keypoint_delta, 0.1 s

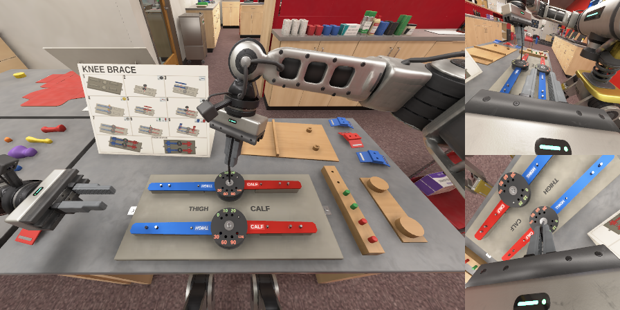R -3 285 250, -15 96 -24, -85 0 53, 4. L -260 285 150, 100 0 0, 0 0 -100, 23. Base. Head 0 47. Camera 428, 0 73 68, 100 0 0

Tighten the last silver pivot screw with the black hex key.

R500503500496500502504500497 B500500500
